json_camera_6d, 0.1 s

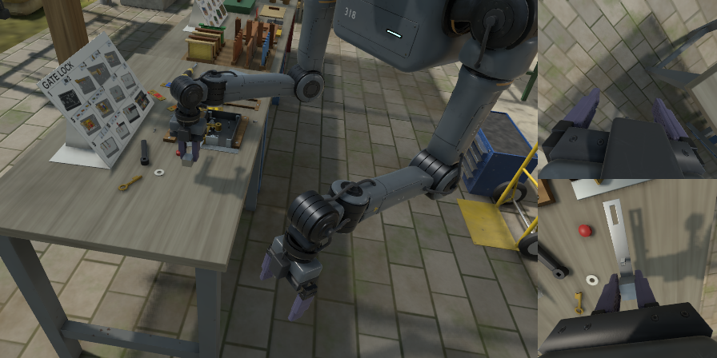R -237 -72 1119, -10 76 64, 98 17 -5, 28. L 25 229 751, -24 80 55, -54 -58 61, 94. Base. Camera 761, 10 -76 -64
{"right": {"position": [-0.237, -0.072, 1.119], "rotation": [0.152, -0.623, 0.767, 0.983, 0.173, -0.055], "gripper": 0.028}, "left": {"position": [0.025, 0.229, 0.751], "rotation": [-0.809, 0.147, -0.569, -0.535, -0.585, 0.610], "gripper": 0.094}, "base": [0.000, 0.000, 0.000]}

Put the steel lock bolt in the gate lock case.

{"right": {"position": [-0.236, -0.080, 1.112], "rotation": [0.153, -0.624, 0.767, 0.983, 0.173, -0.055], "gripper": 0.000}, "left": {"position": [0.025, 0.229, 0.751], "rotation": [-0.809, 0.147, -0.569, -0.535, -0.585, 0.610], "gripper": 0.094}, "base": [0.000, 0.000, 0.000]}
